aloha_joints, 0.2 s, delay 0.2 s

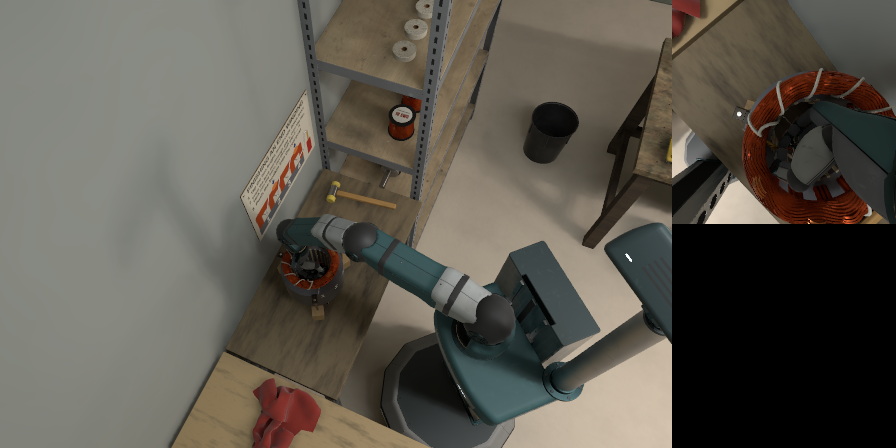R joints 55 82 55 60 -19, 356 -418 915, -60 52 -61, 53 -31 -79, 0, tips 18 35 106, 20 51 108, 7 44 67. Torso joints 867. Base. Camera 443 246 2517, -11 -46 -88, -94 35 -6
[0.961, 1.426, 0.958, 1.039, -0.323, 0.00, 0.018, 0.035, 0.106, 0.020, 0.051, 0.108, 0.007, 0.044, 0.067, 0.867, 0.000, 0.000, 0.000]

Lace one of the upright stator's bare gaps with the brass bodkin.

[0.961, 1.453, 0.914, 1.086, -0.313, 0.00, 0.018, 0.037, 0.105, 0.020, 0.047, 0.106, 0.007, 0.044, 0.067, 0.867, 0.000, 0.000, 0.000]
